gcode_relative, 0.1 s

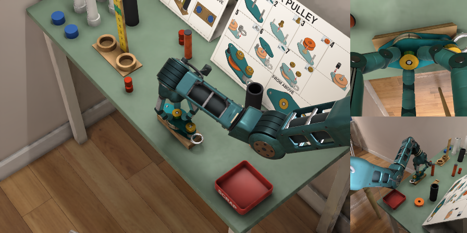R 602 73 65, 0 1 -100, -70 72 1, 28, tips 0 -22 151, 20 11 152, -19 11 152. Base. Camera -105 724 1316, 45 -41 -80, -70 -71 -3

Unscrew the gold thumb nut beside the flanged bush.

G91 G1 X-0.4 Y-0.2 Z-0.5 A-0.4 B0.1 C-10.7 S29.1
